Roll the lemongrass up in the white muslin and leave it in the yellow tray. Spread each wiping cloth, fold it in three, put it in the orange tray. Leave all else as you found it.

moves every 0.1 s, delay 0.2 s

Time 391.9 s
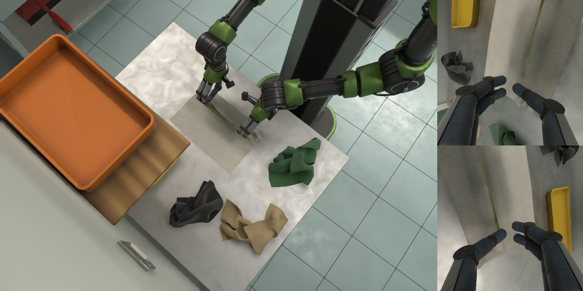C573 R489812388469576444438438451009t500486643i512511645m488512645e548724470 L521811360449577461541562567004t500509643i512488645m488489645e623729373

R503504499485502506500t500495503i500506502m500505502 L498504502492498514500i500498501
R501506501491501504500 L500506502496499509500
R500507501 L500507501
R500506500 L500506500m500499500
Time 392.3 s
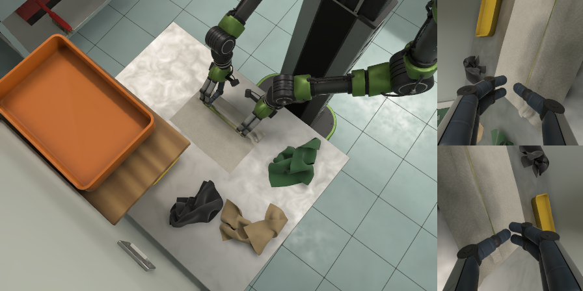C573 R490812386462562432443426465007t500487644i512511645m488512645e552722473 L519812360437562453527574561012t500515645i512486646m488486646e627728371

hold
hold
hold
hold
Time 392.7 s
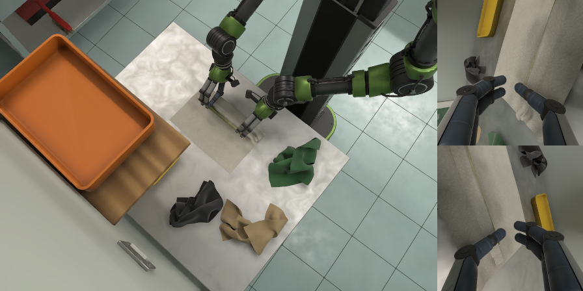C573 R490814386461561431443425466014t500484645i512515646m488515646e552722472 L519814360436561453526575561014t500516646i512485646m488485647e627728371

hold
hold
R499500500
L500500499
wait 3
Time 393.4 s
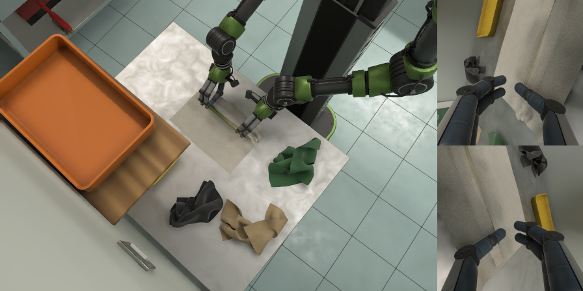C573 R489814386461561431443425466014t500484645i512515646m488515646e552722472 L519814360437561453526575561014t500516646i512485646m488485647e627728371

hold
R501500500 L501500501
R501501500 L501501501
R501502501 L501502501
R501503501 L501503501
R502504502 L501504502
R502504502 L502504502
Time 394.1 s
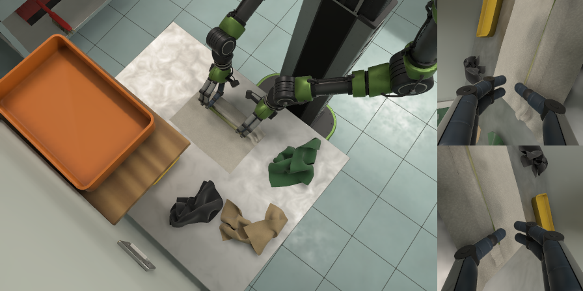C573 R490814386461561431443425466014t500484645i512515646m488515646e552722472 L519814360437561453526575561014t500516646i512485646m488485647e627728371

L501503502
R501502501 L501502501
hold
hold
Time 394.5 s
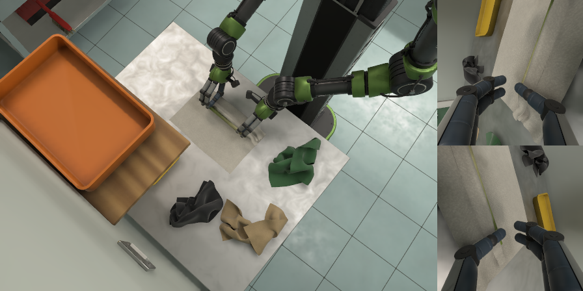C573 R490816387461561431443425466014t500484645i512515646m488515646e552722472 L520816361437561453526575561014t500516646i512485646m488485647e626728371

hold
R501501501497501503500 L501501501497499502500
R502501501494502505500 L502501501494498505500
R503502502492503507500 L502502502492497506500
